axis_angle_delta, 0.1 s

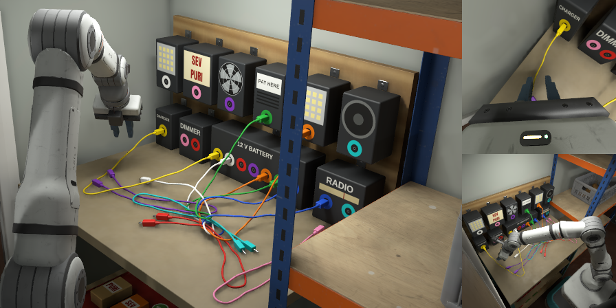R 530 453 102, 37 34 -87, 68 -73 0, 25. Camera -289 -744 667, 65 64 -40, 71 -70 4

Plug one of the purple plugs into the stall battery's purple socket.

position: -3.7 -1.8 -1.4; rotation: 0.00 0.00 1.00 18.0
